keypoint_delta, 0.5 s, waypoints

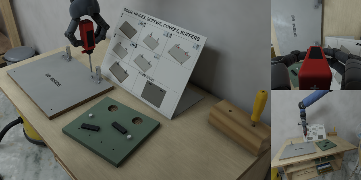R -184 484 973, 0 100 -1, 80 1 61, 36, tips 0 -31 158, 15 27 160, -15 28 160. Base. Camera 662, -1 59 81, 100 1 0

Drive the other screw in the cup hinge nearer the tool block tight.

R499509499513501509489500491t500516493i500486493m500486495 B500500500
